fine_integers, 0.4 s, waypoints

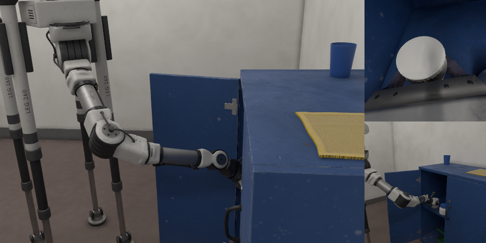R 749 431 514, 40 72 -57, 88 -48 0, 87. Camera 1431 -448 1171, -75 57 -35, 61 79 -3
74906,43125,51392,-20955,-12385,-10970,8724

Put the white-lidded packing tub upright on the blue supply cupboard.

74681,42884,52395,-20915,-12436,-10926,8138
